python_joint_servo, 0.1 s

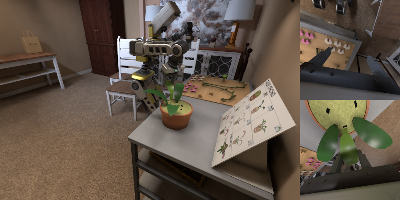R joints 127 74 -126 62 -71 114 28, 346 -547 963, -28 25 -93, -65 -76 -1, 45. L joints 126 75 -89 130 -66 106 -121, 302 279 1046, 14 0 -99, 0 100 0, 110. Torso joints 332. Base. Camera 557 -1261 1244, -36 81 -46, 91 41 0
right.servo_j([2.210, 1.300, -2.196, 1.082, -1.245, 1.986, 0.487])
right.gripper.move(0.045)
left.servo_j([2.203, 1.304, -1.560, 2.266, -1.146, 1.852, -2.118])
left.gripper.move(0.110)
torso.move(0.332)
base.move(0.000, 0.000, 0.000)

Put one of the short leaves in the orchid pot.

right.servo_j([2.184, 1.308, -2.199, 1.103, -1.250, 1.952, 0.495])
right.gripper.move(0.036)
